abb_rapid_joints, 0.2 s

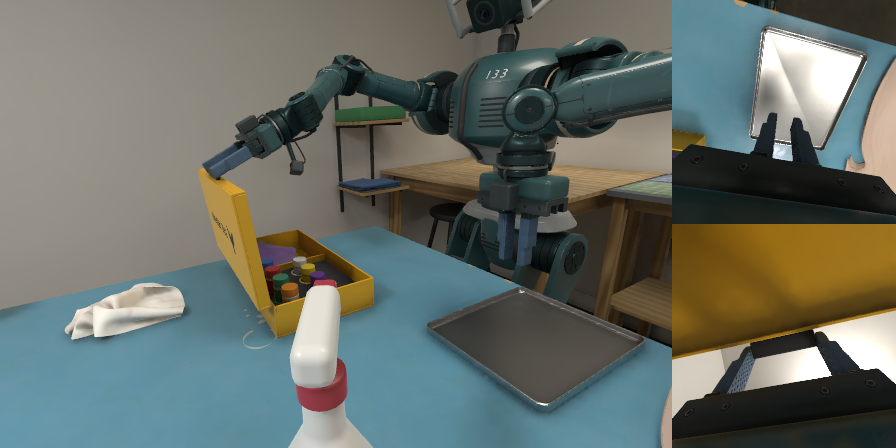R joints 108 3 -124 65 -132 43 -87, 733 -11 267, 90 6 -43, -6 100 1, 81. L joints 111 77 -119 126 -92 81 -129, 350 325 126, 0 1 -100, -5 100 1, 20. Torso joints 449. Base. Camera 792 669 338, -38 -88 -29, -91 41 -6
T_ROB_R: MoveAbsJ [107.6,3.4,-124.1,64.6,-132.0,43.0,-87.1], vmax, fine, tool0;
T_ROB_R: g_MoveTo 81.4;
T_ROB_L: MoveAbsJ [111.1,76.9,-119.5,125.5,-92.0,80.5,-129.3], vmax, fine, tool0;
T_ROB_L: g_MoveTo 20.0;
Set_torso [449.2];
Set_base [0.0,0.0,0.0];

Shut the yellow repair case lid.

T_ROB_R: g_MoveTo 74.9;
